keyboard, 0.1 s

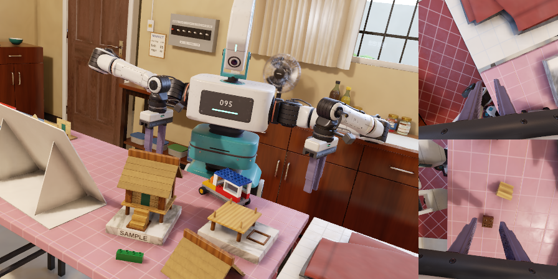R -140 489 1236, 1 100 -1, -54 0 -84, 52. L 390 462 1052, 0 100 0, -70 0 -71, 27. Base. Camera 1371, 4 31 95, 99 -13 0

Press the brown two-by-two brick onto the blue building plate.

R> a2 f8 w1
